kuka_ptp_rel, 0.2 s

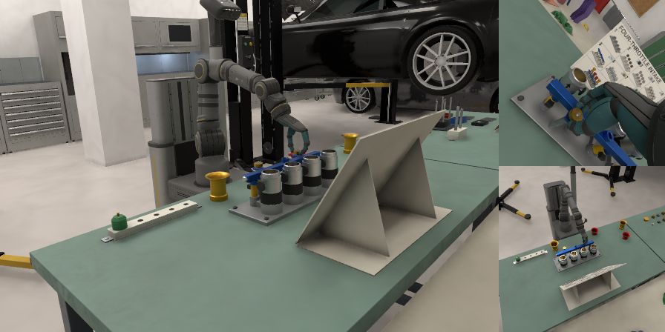R joints 29 -14 27 118 12 37 -10, 452 29 122, 0 0 -100, 100 4 0, 26, tips 13 20 105, 18 58 105, 3 59 105. Torso joints 431. Base. Camera 1188 -921 419, -68 68 -28, 71 70 -4

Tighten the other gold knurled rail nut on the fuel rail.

PTP_REL {A1 0.51, A2 0.14, A3 0.77, A4 -0.11, A5 -1.00, A6 0.07, A7 1.84}
GRIP(17.8)
SET_thumb({thumb_x 0.1, thumb_y 3.4, thumb_z 0.0})
SET_index({index_x 0.0, index_y -3.7, index_z 0.0})
SET_middle({middle_x 0.0, middle_y -3.5, middle_z 0.0})
